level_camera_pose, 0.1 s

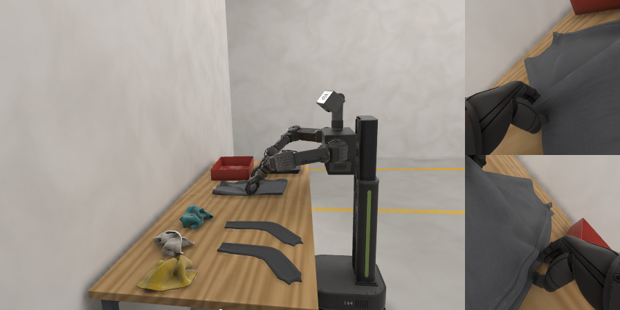R 137 663 2147, -2 100 0, -100 -2 -4, 29, tips 14 26 102, 17 69 106, 4 67 104, -10 70 102, -23 71 92. L 86 662 1893, -2 100 0, 100 2 -6, 8, tips 15 -38 98, 17 -57 104, 3 -60 104, -11 -64 102, -23 -65 92. Base. Camera 676, -1 22 98, 100 6 0
R534666787498600500400498496029t500500500i500500500m500500500r500500500l500500500 L522666723498600500600502494008t500500500i500500500m500500500r500500500l500500500 B500500500

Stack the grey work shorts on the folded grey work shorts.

R534667787498600500400498496008t501509498i500487498m500491499r500490500l500491500 L522666723498600500600501494022t498518506i500494501m500494501r500497500l500498500
